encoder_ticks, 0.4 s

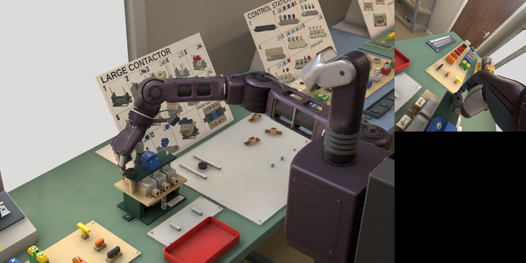R joints 95 9 -88 64 115 -64 -37, 539 114 133, -1 0 -100, 2 100 0, 10, tips 13 24 104, 13 55 105, 5 37 54, -8 33 49, -18 33 44. Torso joints 606. Base. Camera -394 896 979, 58 -63 -52, -74 -67 -1
3130,2147,1043,2779,3355,1320,1626,10,13,24,104,13,55,105,5,37,54,-8,33,49,-18,33,44,606,0,0,2048

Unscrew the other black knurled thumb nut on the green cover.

3188,2174,947,2862,3354,1434,1778,12,13,21,104,13,59,105,5,37,55,-8,33,50,-18,33,45,606,0,0,2048
